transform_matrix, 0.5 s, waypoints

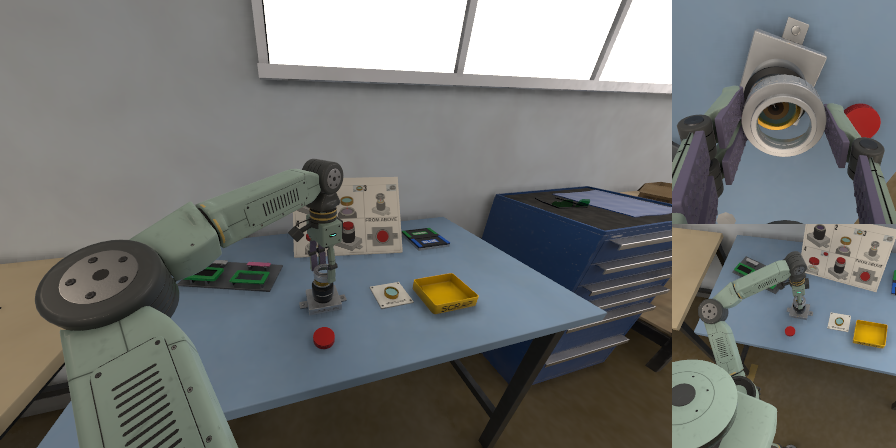R 729 -42 119, 0 0 -100, -90 -43 -1, 56. Base. Camera 248 -11 476, 90 -11 -42, -13 -99 0
matrix: 0.434 -0.901 0.004 0.729 -0.901 -0.434 0.003 -0.042 -0.001 -0.005 -1.000 0.119; gripper: 0.056
base: 0.000 0.000 0.000

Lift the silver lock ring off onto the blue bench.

matrix: 0.136 -0.991 0.005 0.663 -0.991 -0.136 0.001 -0.112 -0.001 -0.005 -1.000 0.102; gripper: 0.050
